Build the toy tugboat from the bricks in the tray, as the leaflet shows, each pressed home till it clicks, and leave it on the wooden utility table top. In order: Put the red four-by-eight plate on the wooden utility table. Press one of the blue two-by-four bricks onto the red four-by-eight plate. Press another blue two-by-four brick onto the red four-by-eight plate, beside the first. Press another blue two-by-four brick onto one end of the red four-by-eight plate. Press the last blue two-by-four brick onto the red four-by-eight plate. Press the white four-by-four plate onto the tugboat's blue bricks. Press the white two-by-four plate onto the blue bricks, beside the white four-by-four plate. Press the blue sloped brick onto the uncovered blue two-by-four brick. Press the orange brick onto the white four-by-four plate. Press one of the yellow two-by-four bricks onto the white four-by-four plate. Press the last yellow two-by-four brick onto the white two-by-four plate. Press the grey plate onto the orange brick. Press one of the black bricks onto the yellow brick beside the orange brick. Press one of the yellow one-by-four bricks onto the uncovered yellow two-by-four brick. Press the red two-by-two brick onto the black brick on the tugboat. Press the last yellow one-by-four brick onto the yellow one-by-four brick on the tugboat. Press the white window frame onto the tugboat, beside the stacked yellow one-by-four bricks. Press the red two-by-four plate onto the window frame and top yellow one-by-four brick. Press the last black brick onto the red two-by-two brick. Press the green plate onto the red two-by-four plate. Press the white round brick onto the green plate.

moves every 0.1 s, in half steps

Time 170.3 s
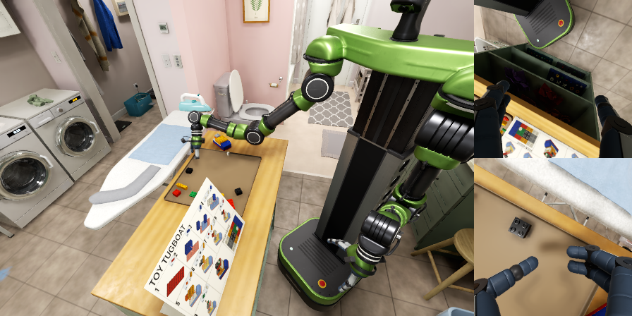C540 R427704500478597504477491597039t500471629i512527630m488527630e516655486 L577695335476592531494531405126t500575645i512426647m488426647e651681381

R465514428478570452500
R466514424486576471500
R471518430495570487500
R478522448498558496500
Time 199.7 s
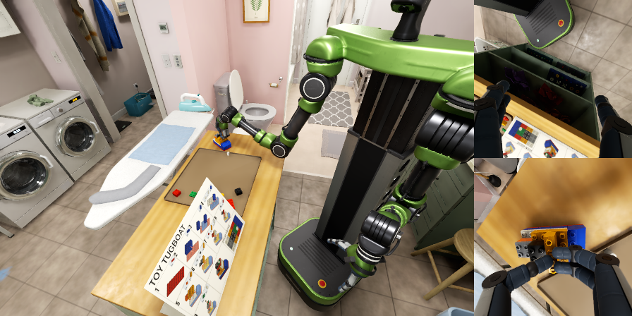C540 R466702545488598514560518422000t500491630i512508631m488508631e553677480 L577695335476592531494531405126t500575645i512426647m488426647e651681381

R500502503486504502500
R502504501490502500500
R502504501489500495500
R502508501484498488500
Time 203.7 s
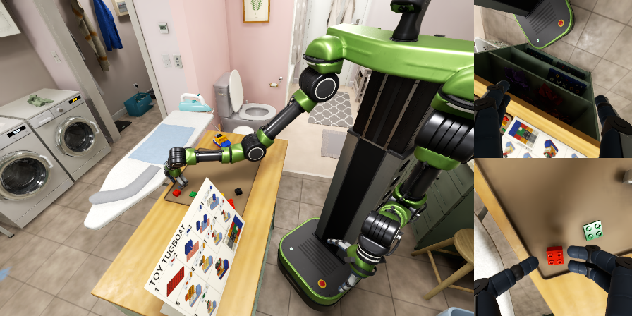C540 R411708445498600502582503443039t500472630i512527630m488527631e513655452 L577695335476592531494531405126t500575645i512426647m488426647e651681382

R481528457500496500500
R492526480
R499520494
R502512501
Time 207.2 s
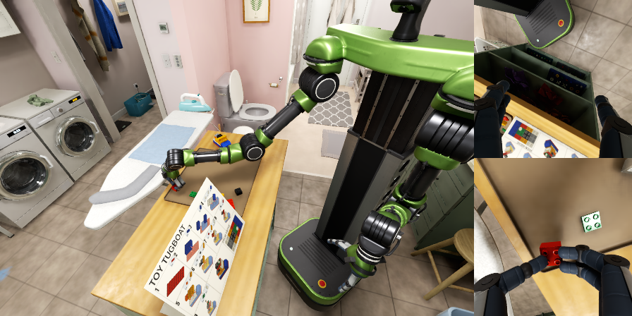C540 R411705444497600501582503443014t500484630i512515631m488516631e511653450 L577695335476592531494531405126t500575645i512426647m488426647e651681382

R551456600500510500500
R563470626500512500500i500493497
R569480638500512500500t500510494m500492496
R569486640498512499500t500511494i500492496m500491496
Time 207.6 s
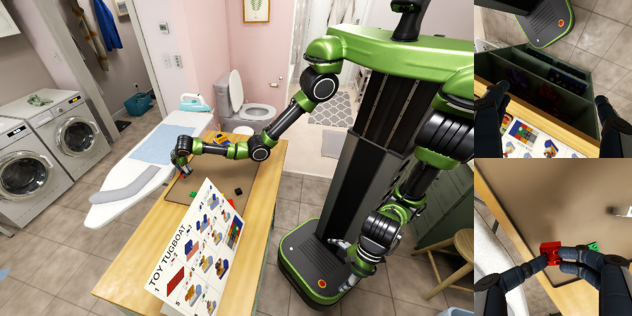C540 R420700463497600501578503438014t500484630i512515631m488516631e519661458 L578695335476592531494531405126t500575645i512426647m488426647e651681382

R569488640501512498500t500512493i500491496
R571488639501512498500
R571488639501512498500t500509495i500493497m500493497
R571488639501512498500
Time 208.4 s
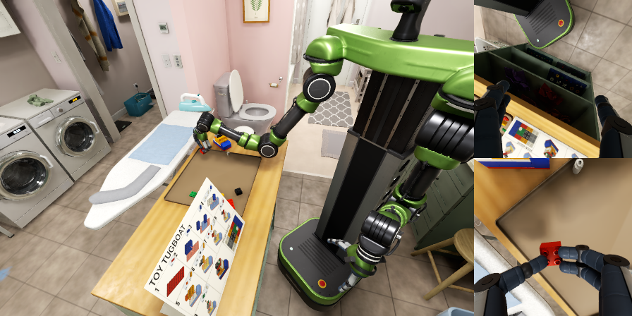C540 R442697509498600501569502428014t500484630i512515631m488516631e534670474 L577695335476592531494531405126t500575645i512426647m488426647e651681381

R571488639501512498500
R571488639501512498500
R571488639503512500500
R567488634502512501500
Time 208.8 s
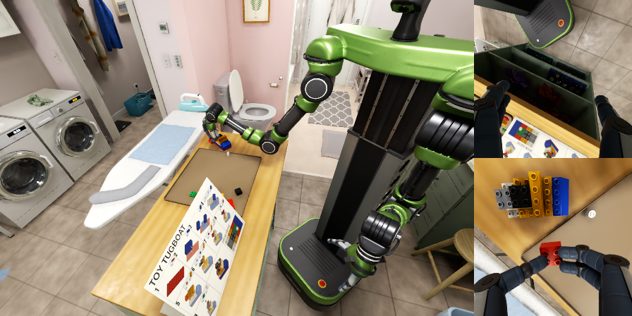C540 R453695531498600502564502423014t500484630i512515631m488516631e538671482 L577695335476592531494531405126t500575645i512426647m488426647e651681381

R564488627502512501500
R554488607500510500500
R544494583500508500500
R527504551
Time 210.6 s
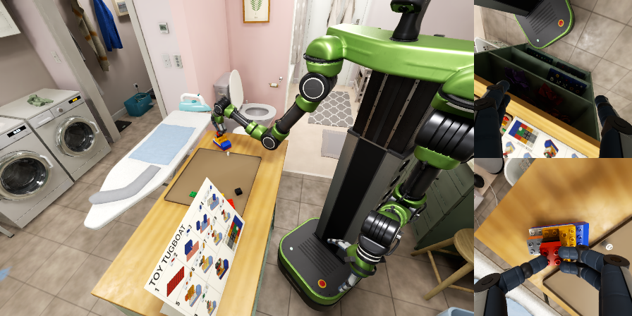C540 R462697550498600502560502420014t500484630i512515631m488516631e541671489 L577695335476592531494531405126t500575645i512426647m488426647e651681381

R503504500
R503506500
R503508500
R504514498
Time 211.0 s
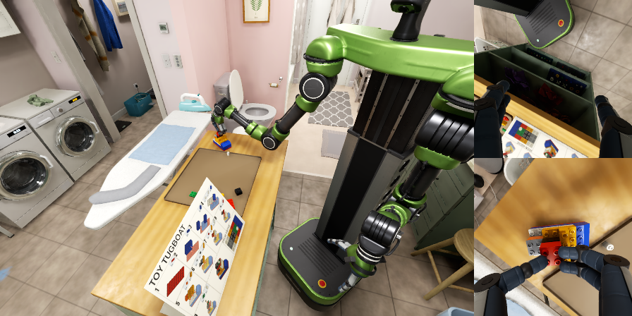C540 R462698550498600502559503420014t500484630i512515631m488516631e541671489 L577695335476592531494531405126t500575645i512426647m488426647e651681381

R504518498501500498500i500492496m500492496
R504520498t500510495m500491496
R504518498t500511493i500491495
R504520498500500500500m500491496
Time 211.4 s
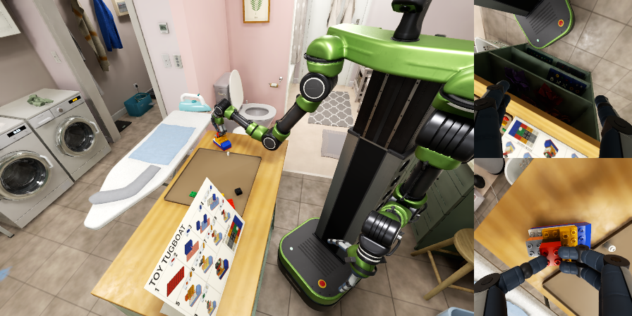C540 R462699550498600503559503420014t500484629i512515630m488515631e542671489 L578695335476592531494531405126t500575645i512426647m488426647e651681381

Rt500512494i500491496
hold
hold
R503508500t500509496i500494498m500493498
R502500501t500503498i500498499m500498499
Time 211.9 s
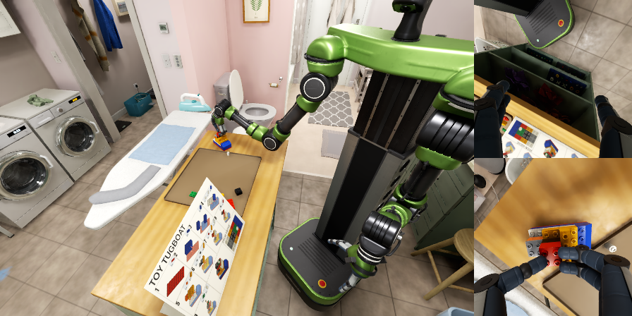C540 R462699550497600503559504420015t500483629i512515630m488515631e542671489 L578696335476592531494531405126t500575645i512426647m488426647e651681381

R502498501t500499500i500501500m500501500
R502494501t500498500i500502500m500502500
R502482501t500496500i500504500m500504500
R503472495t500495500i500505500m500505500
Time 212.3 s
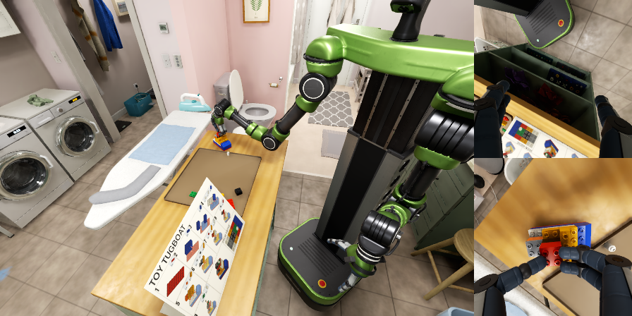C540 R462699550498600502559503420018t500482629i512517630m488517631e541671489 L577695335476592531494531405126t500575645i512426647m488426647e651681381

R504472471500496500500t500496500m500505500
R507484439500492500500i500503501m500503500
R509498398500484500500t500498501
R510508372500480500500
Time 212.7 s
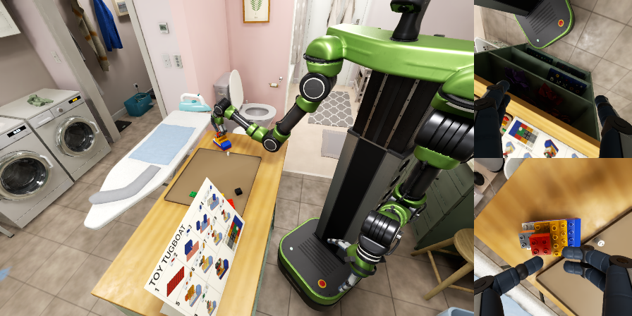C540 R462696543498600502562503422026t500478629i512521630m488521631e543673486 L577695335476592531494531405126t500575645i512426647m488426647e651681381

R511512353500476500500
R512512349500476500500
R511512346500476500500
R511512346499476502500
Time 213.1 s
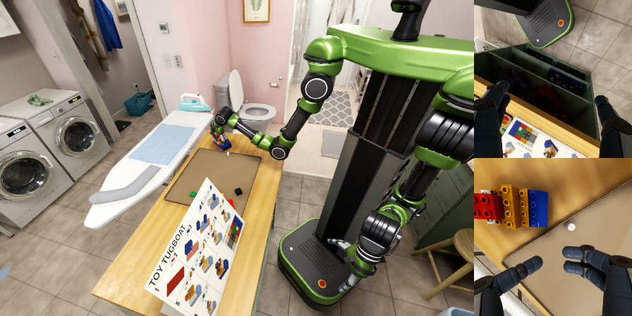C540 R464698519498600503572504431027t500477630i512521631m488521631e551678475 L577695335476592531494531405126t500575645i512426647m488426647e651681381

R511514346499476502500
R511514346499476502500
R513514347500476500500
R511512346500476500500
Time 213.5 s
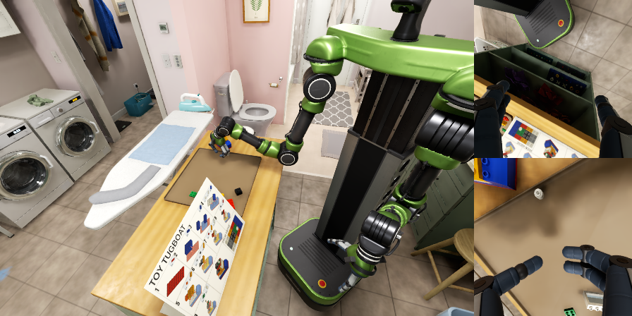C540 R465701494497600503581504441027t500477630i512521631m488521631e559680467 L578695335476592531494531405126t500575645i512426647m488426647e651681381

R513512347500476500500
R511512346499476502500
R510514348499474502500
R510514348497474500500
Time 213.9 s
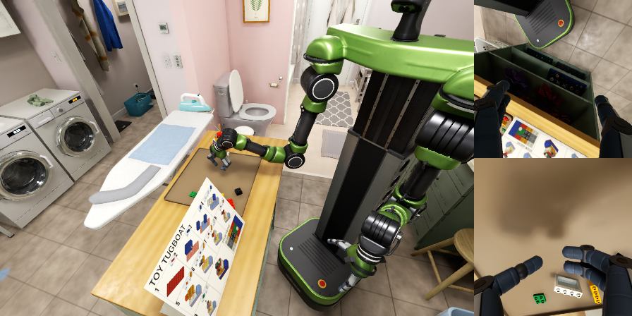C540 R467703469496600503588505453027t500477630i512521631m488521631e564681463 L578695335476592531494531405126t500575645i512426647m488426647e651681381

R510514348497476500500
R510514348497476500500
R511514353500476500500
R511516360500478500500
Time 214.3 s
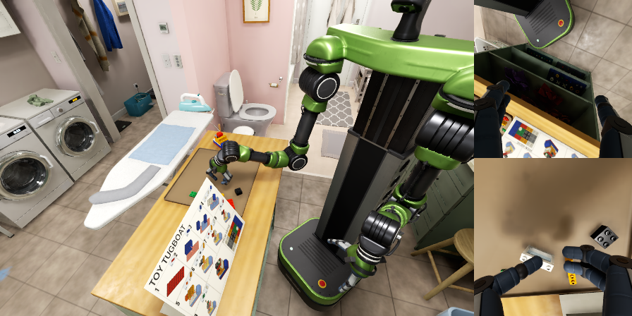C540 R468705444496600502594505465027t500477630i512521631m488521631e565681460 L578695335476592531494531405126t500575645i512426647m488426647e651681381

R510522387500482500500
R508528417497486500500
R505530455497490500500
R503528478
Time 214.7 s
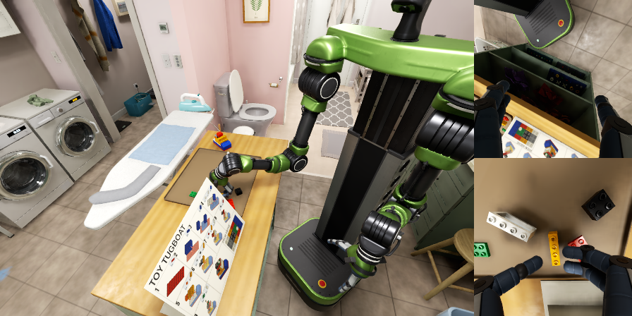C540 R469709428495600502596505474027t500477630i512521631m488521631e564681457 L578695335476592531494531405126t500575645i512426647m488426647e651681381

R502522494
R501514498
R502508501
hold
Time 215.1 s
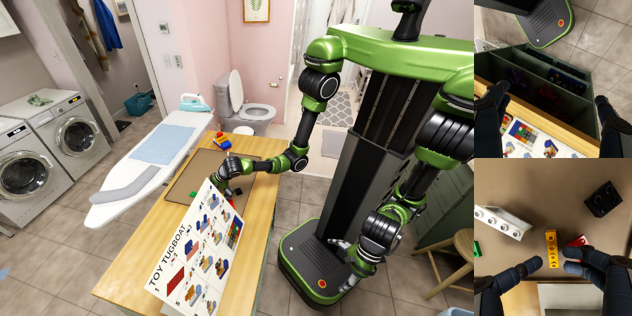C540 R469712427495600501597505475027t500477630i512521631m488521631e564681457 L578695335476592531494531405126t500575645i512426647m488426647e651681381

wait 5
R500500503
hold
hold
hold
R503506502t500504500i500496500m500496500
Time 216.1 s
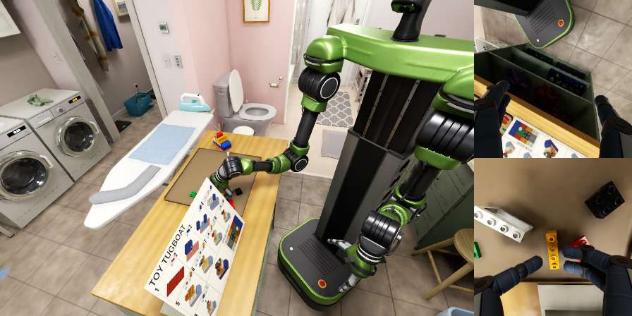C540 R469713428495600501597505475027t500477630i512521631m488521631e565681457 L578695335476592531494531405126t500575645i512426647m488426647e651681381

R503514502t500505500i500495500m500495500
R503518502t500505500i500495500m500495500
R503514502t500505500i500495500m500495500
Rt500505500i500495500m500495500
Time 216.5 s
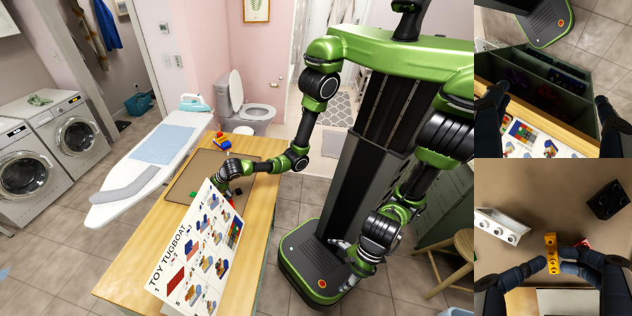C540 R470715428495600501597505475015t500483630i512515631m488516631e565681458 L578695335476592531494531405126t500575645i512426647m488426647e651681381

Rt500505500i500495500m500495500
Rt500505500i500495500m500495500
Rt500505500i500495500m500495500
Rt500505500i500495500m500495500
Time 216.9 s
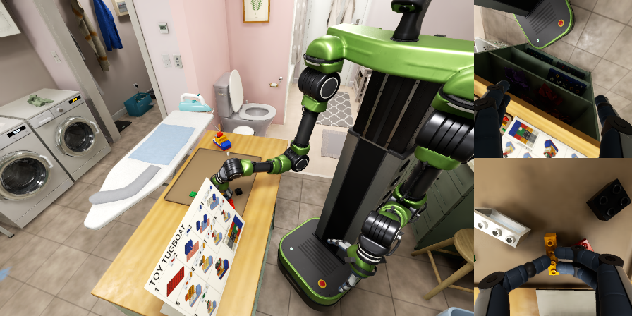C540 R470716428495600501597505475003t500489630i512510631m488510631e566681458 L578695335476592531494531405126t500575645i512426647m488426647e651681381

Rt500505500i500495500m500495500
R502486501t500505500i500495500m500495500
R502472501t500503497i500498498m500498498
R500462500t500506494i500495496m500496496
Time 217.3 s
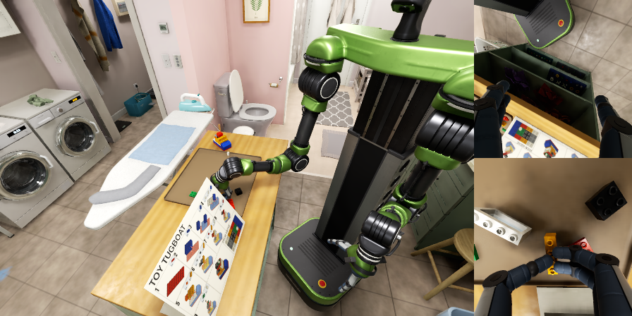C540 R470713428495600501597505475000t500491630i512508631m488508631e565681458 L578695335476592531494531405126t500575645i512426647m488426647e651681381

R502462501t500510492i500493494m500493495
R502472501m500493496
Ri500492495
Rt500508495i500493496m500494497
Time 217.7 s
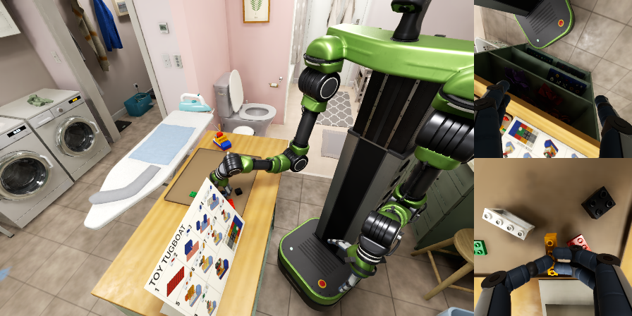C540 R470709428495600501597505475000t500491629i512508631m488508630e564681457 L578695335476592531494531405126t500575645i512426647m488426647e651681381

Rt500507496i500494497m500495498
hold
hold
R501476513502504501500
R501454530502508501500
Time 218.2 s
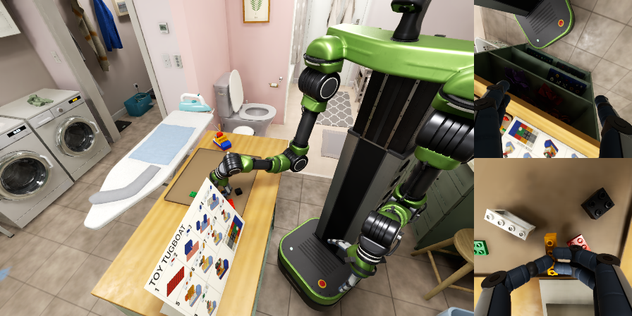C540 R469708429495600502596505474000t500491629i512508631m488507631e564681457 L578695335476592531494531405126t500575645i512426647m488426647e651681381

R499444570502514501500
R499452608500520503500
R500466635502522501500
R500476648502522501500
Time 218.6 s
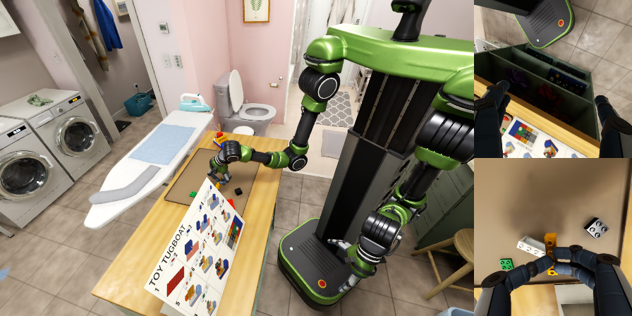C540 R469700445494600502593506464000t500491629i512508631m488507631e564681459 L578695335476592531494531405126t500575645i512426647m488426647e651681381

R499482649502522501500t500508495m500495497
R498484651503522502500t500507495
R499484649503524502500t500508495
R499484649503524502500t500507496
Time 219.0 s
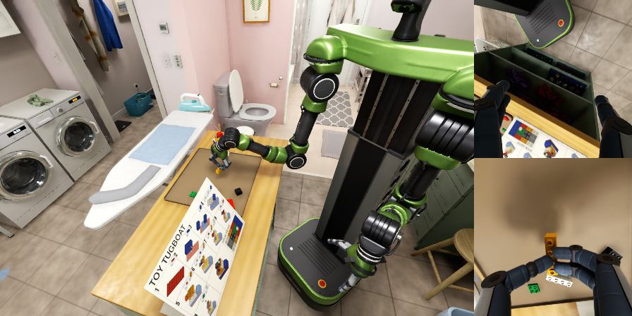C540 R468698470494600504588507453000t500491629i512508631m488507630e565681463 L578695335476592531494531405126t500575645i512426647m488426647e651681381

R499484649503524502500t500508495i500493496
R498484651503522502500t500509494m500494497
R498484651503522502500t500510493i500492495m500493496
R500484652502522501500
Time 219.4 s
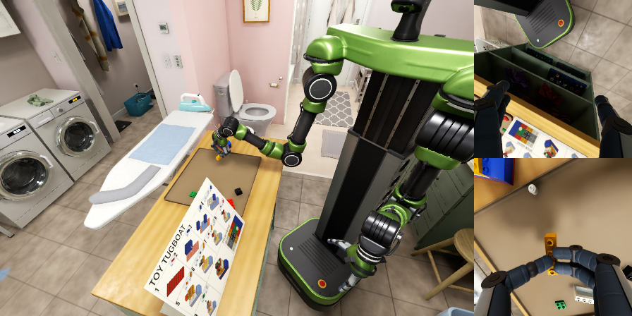C540 R468696494494600505581508442000t500491629i512508631m488507630e562681466 L578695335476592531494531405126t500575645i512426647m488426647e651681381

R500482652502522501500
R501484650503522502500t500509495i500493496m500495497
R499482649503524502500t500508495i500494496
R499484649504524501500t500509494i500493496
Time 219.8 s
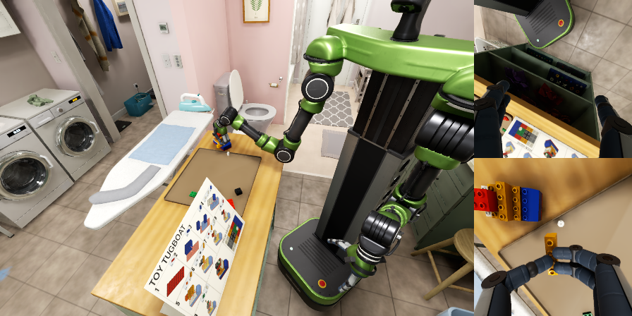C540 R467693519494600507573509432000t500491629i512508631m488507630e556679473 L577695335476592531494531405126t500575645i512426647m488426647e651681381

R500484645504522501500i500492495m500494496
R499486636504520501500t500510493m500493496
R500492613503518502500
R501502589502514501500
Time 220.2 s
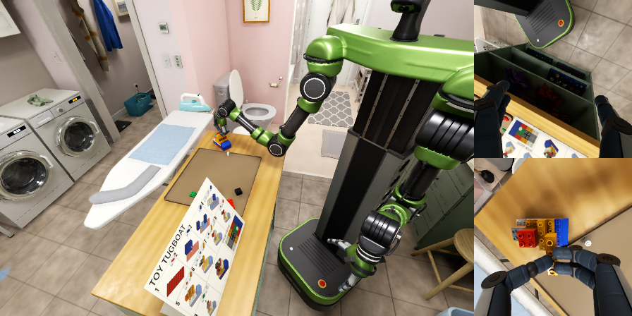C540 R467692540494599509565510425000t500491629i512508631m488507630e549676481 L577695335476592531494531405126t500575645i512426647m488426647e651681381

R501520554
R500534527502504501500t500507495i500494497m500496498
R500532510
R500524503
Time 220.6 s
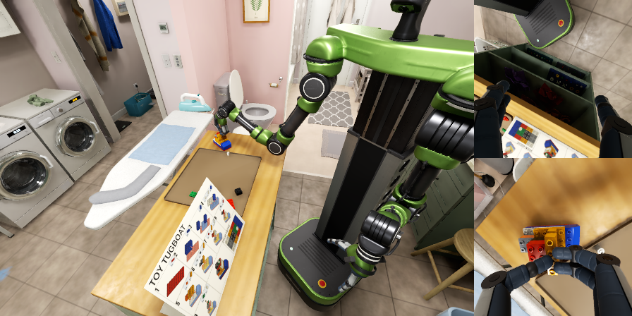C540 R466697545494599509563511423000t500491629i512508631m488507630e548675483 L577695335476592531494531405126t500575645i512426647m488426647e651681381

hold
hold
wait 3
R504496498
R505496496
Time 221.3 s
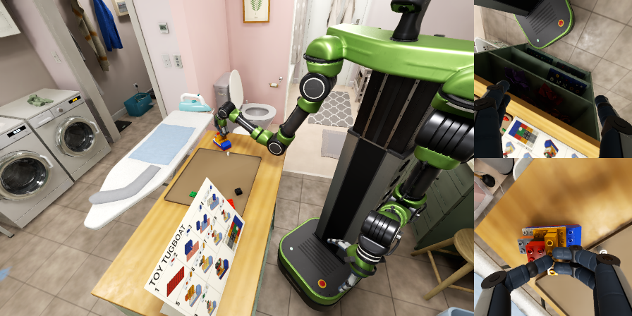C540 R466698545494599510563511423000t500491629i512508631m488507630e548675483 L577695335476592531494531405126t500575645i512426647m488426647e651681381

hold
hold
hold
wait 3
R502498501503500502500
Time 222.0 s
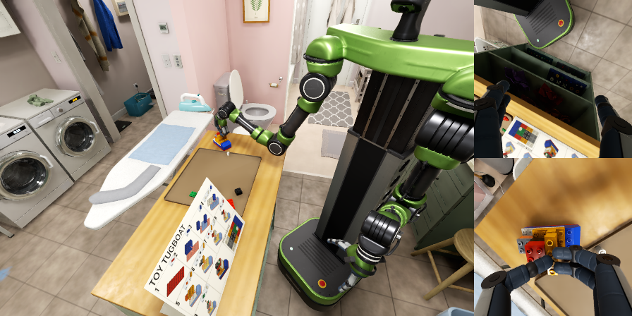C540 R466698545494599510563511423000t500491629i512508631m488507630e549675483 L577695335476592531494531405126t500575645i512426647m488426647e651681381

R502500501507500505500
R502502501
R502504501
R502504501493500495500
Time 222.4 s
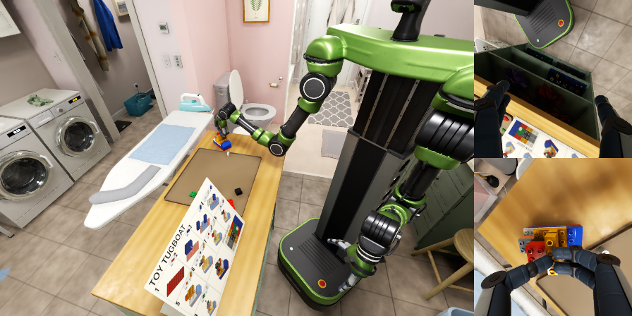C540 R466698545492599512563514423000t500491629i512508631m488507630e550676482 L577695335476592531494531405126t500575645i512426647m488426647e651681381

R500506503484500488500
R502512504478500482500t500508495i500494496
R500516503480500483500
R504520501485502487500i500493496m500495498
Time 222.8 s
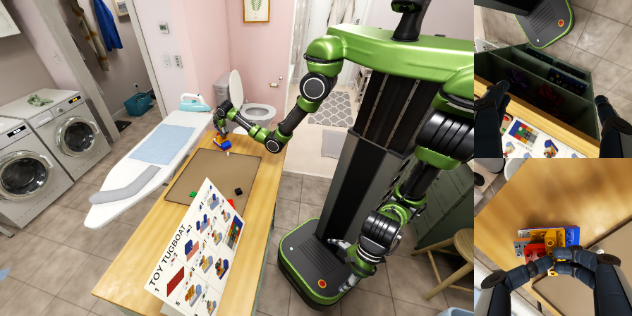C540 R466699546501600502563502423000t500492629i512508631m488508630e545673486 L578695335476592531494531405126t500575645i512426647m488426647e651681381

R506520499490502493500t500509494i500492495m500494497
R506520499i500491495m500493497
R506520499497500498500
Rm500493497
Rt500510495i500492496m500493496
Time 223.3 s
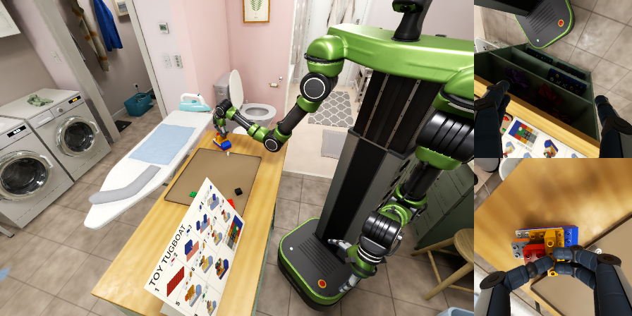C540 R466700546502600500563499422000t500491628i512508630m488508630e544672487 L578696335476592531494531405126t500575645i512426647m488426647e651681381

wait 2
R504508498505500503500t500505497i500496498m500496498
R505500496513500509500t500499500i500499500m500499500
R505498496518500513500t500498500i500501500m500501500
R504494498517500514500t500497500i500503500m500503500
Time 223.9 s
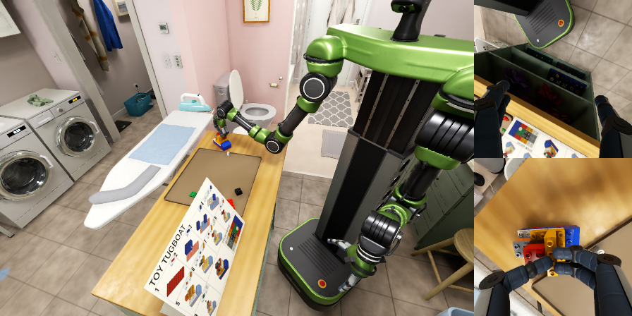C540 R466700545498600505563505423000t500490628i512508630m488508630e546674485 L577695335476592531494531405126t500575645i512426647m488426647e651681381

R504482498t500496500i500505500m500505500
R505470496507504505500t500492501i500509501m500510501
R502472484502520501500t500490502i500511501m500511501
R499482470500540500500t500491501
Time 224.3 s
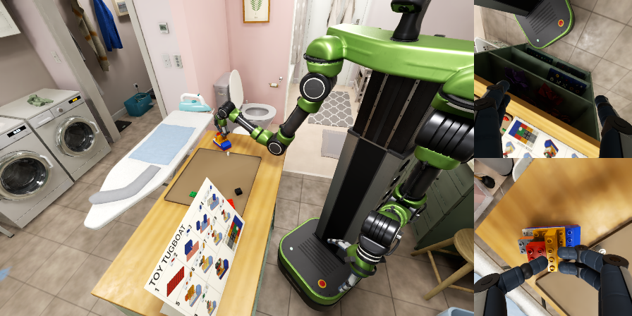C540 R466697545495599510561511421016t500483628i512516631m488516630e548675483 L577695335476592531494531405126t500575645i512426647m488426647e651681381

R496494450500566500500
R495500435499586502500t500497500
R495502425500598503500m500501500
R496500423501600508500m500501500
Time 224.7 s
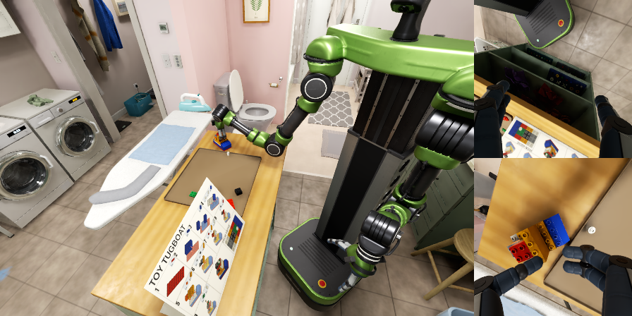C540 R465696536498599510524510403026t500478629i512521631m488521631e544674480 L577695335476592531494531405126t500575645i512426647m488426647e651681381

R498498427505598523500
R500492431508592540500
R502490438511582557500
R505486442510572569500
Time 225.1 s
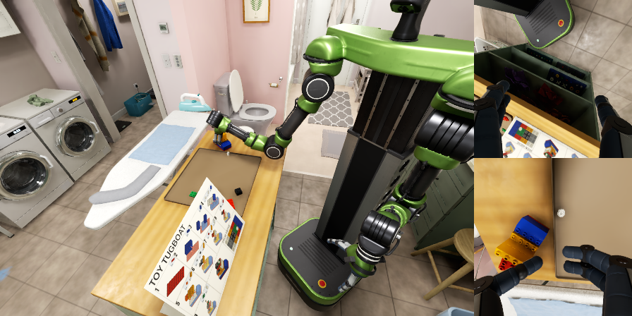C540 R464696524487598517470513405027t500477629i512521631m488521631e543675475 L577695335476592531494531405126t500575645i512426647m488426647e651681381

R505486445506566578500
R504484446499562580500
R502486445488560582500
R502488445478560580500
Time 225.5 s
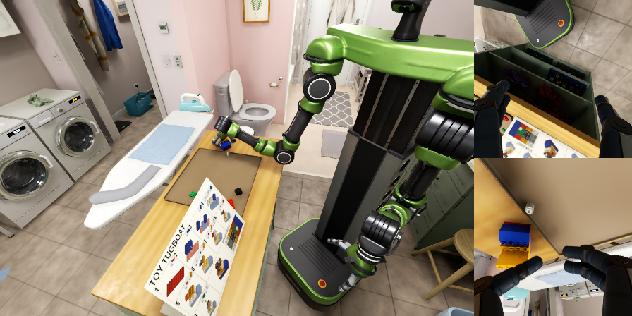C540 R464693516455585529437493423027t500477629i512521631m488522631e555679469 L578695335476592531494531405126t500575645i512426647m488426647e651681381

R501492440464558575500
R502494438452556571500
R499496436440554563500
R500498434429552555500
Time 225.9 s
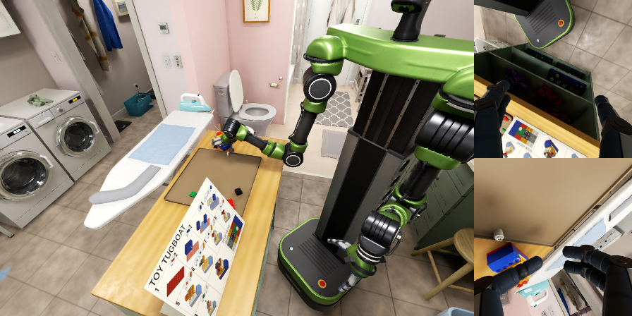C540 R463692506433568529428450452027t500477629i512521631m488522631e565681466 L578695335476592531494531405126t500575645i512426647m488426647e651681381

R498500434421550545500
R499504433417548537500
R497504432413548529500
R497506432411548522500
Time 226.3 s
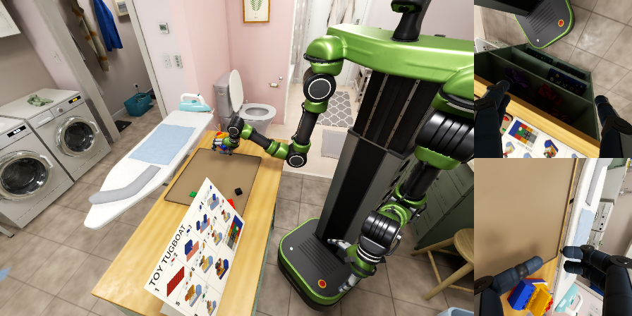C540 R462693494425562521436423501027t500477629i512521631m488522631e569682466 L577695335476592531494531405126t500575645i512426647m488426647e651681381

R497506432408548515500
R496508433408548508500
R496508433410550499500
R495510435411552491500
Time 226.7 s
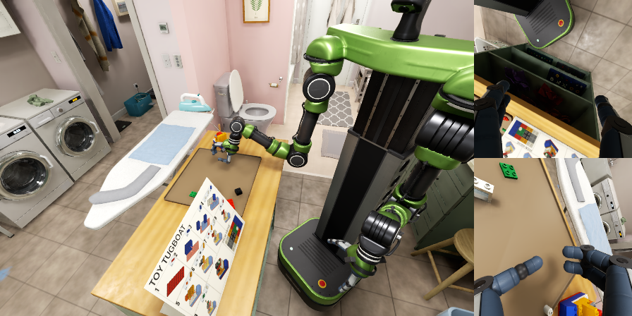C540 R461694483425565509449433555027t500477629i512521631m488522631e570682466 L578695335476592531494531405126t500575645i512426647m488426647e651681381

R494512437416554480500
R495514438423556467500
R494516439431558456500
R493516441439560444500
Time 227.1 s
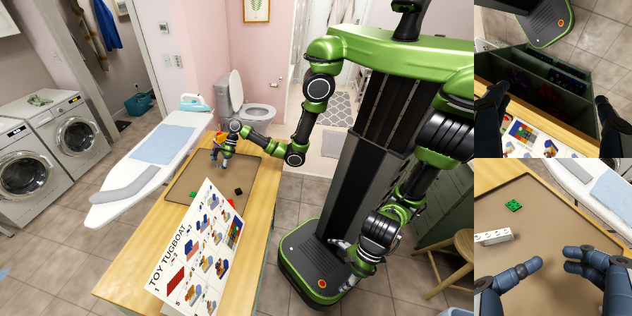C540 R460697472437578500466473590027t500477629i512521631m488522631e566681467 L578695335476592531494531405126t500575645i512426647m488426647e651681381

R492520445450562435500
R491520447459564429500
R491520447469568429500
R492520445478572431500
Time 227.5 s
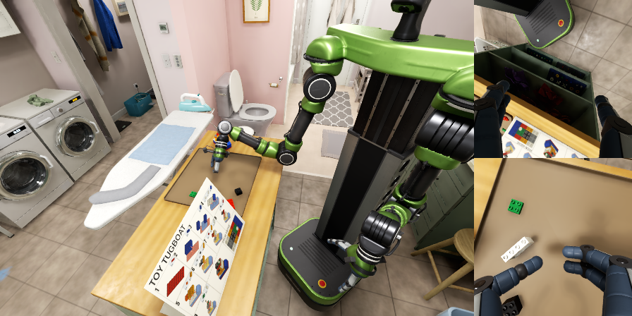C540 R459701464469595495497504600027t500477629i512521631m488522631e555679468 L577695335476592531494531405126t500575645i512426647m488426647e651681381

R494518439485580442500
R496514433491588454500
R497510429493592473500
R495508430496592485500
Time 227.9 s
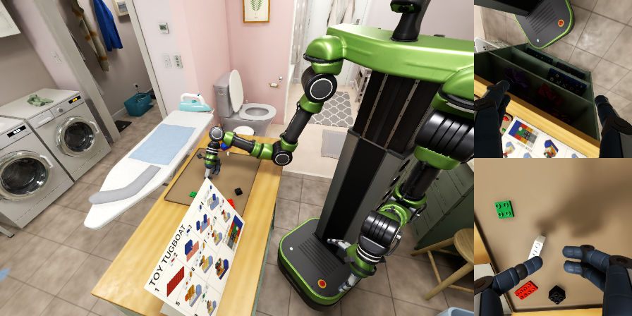C540 R458704453496600496544505590027t500477629i512521631m488522631e550678466 L577695335476592531494531405126t500575645i512426647m488426647e651681381

R499506440498578496500
R499504453500562500500
R501510471499538502500
R500516486499520502500
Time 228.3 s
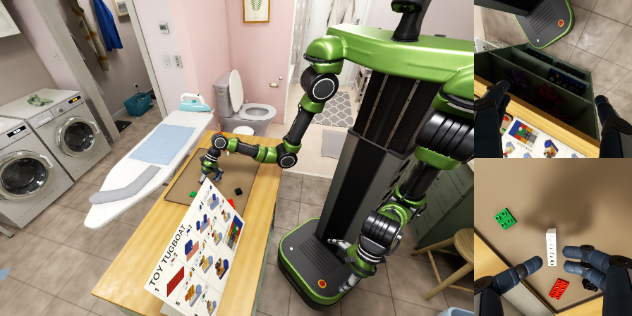C540 R458705445497600497574504567027t500477629i512521631m488522631e554679463 L578695335476592531494531405126t500575645i512426647m488426647e651681381

R501518496
R503514500
hold
hold
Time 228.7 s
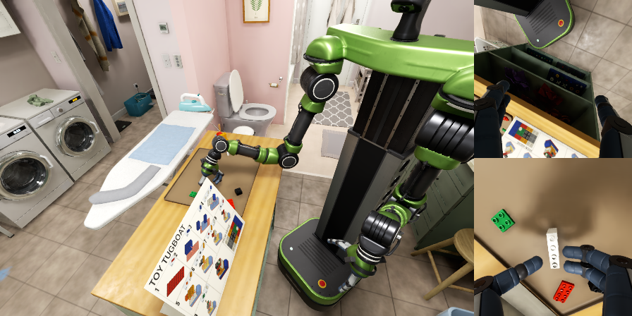C540 R458708444496600497576505564027t500477629i512521631m488522631e555679462 L577695335476592531494531405126t500575645i512426647m488426647e651681381

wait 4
R502500501
hold
hold
R503508502t500504501i500494500m500495500
R503514502
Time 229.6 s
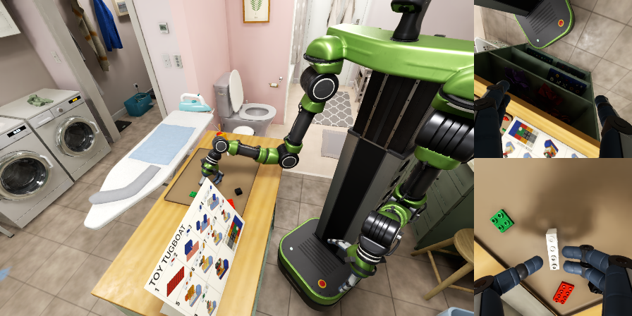C540 R458709445496600497576505564024t500479630i512519631m488520631e556680463 L578695335476592531494531405126t500575645i512426647m488426647e651681381

R503518502t500505501m500495500
R502514501t500505500i500494500m500495500
Rt500506500i500494500m500495500
Rt500506500m500495500
